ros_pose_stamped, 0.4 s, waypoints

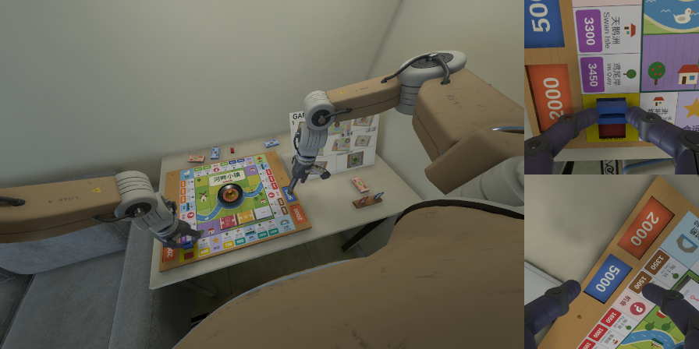R 349 -340 105, 0 1 -100, -33 94 1, 57, tips 0 -37 146, 0 37 146. L 374 88 43, 0 0 -100, -22 -97 0, 24, tips 0 21 145, 0 -20 146. Base. Camera 86 -40 640, 55 -31 -78, -49 -87 0
right_pose: {position: {x: 0.3492, y: -0.3403, z: 0.1054}, orientation: {x: -0.167, y: 0.986, z: 0.003, w: 0.001}}
right_gripper: {position: 0.0573}
right_thumb: {thumb_x: 0.0000, thumb_y: -0.0373, thumb_z: 0.1458}
right_index: {index_x: 0.0000, index_y: 0.0366, index_z: 0.1464}
left_pose: {position: {x: 0.3737, y: 0.0880, z: 0.0429}, orientation: {x: 0.994, y: -0.112, z: 0.000, w: 0.002}}
left_gripper: {position: 0.0243}
left_thumb: {thumb_x: 0.0000, thumb_y: 0.0211, thumb_z: 0.1453}
left_index: {index_x: 0.0000, index_y: -0.0198, index_z: 0.1463}
base: {forward: 0.0000, left: 0.0000, turn_left: 0.000}

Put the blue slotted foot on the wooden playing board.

right_pose: {position: {x: 0.3489, y: -0.3396, z: 0.1061}, orientation: {x: -0.167, y: 0.986, z: 0.003, w: 0.001}}
right_gripper: {position: 0.0587}
right_thumb: {thumb_x: 0.0000, thumb_y: -0.0380, thumb_z: 0.1459}
right_index: {index_x: 0.0000, index_y: 0.0375, index_z: 0.1464}
left_pose: {position: {x: 0.3734, y: 0.0889, z: 0.0371}, orientation: {x: 0.994, y: -0.112, z: 0.000, w: 0.002}}
left_gripper: {position: 0.0107}
left_thumb: {thumb_x: 0.0000, thumb_y: 0.0114, thumb_z: 0.1419}
left_index: {index_x: 0.0000, index_y: -0.0047, index_z: 0.1410}
